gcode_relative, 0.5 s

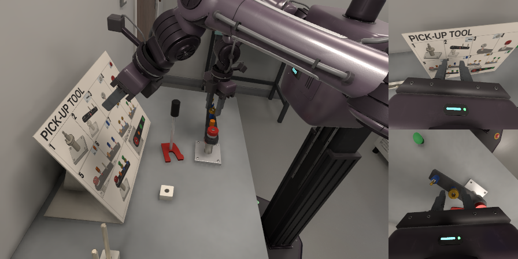R 353 -85 123, 0 0 -100, -52 85 0, 39. L 649 142 282, 57 -21 -79, -35 -94 0, 30. Base. Camera 569 608 584, -18 -77 -62, -98 11 14

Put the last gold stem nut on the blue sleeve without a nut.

T1 G91 G1 X8.4 Y-4.0 Z22.0 A-0.1 B-0.3 C4.8 S38.8
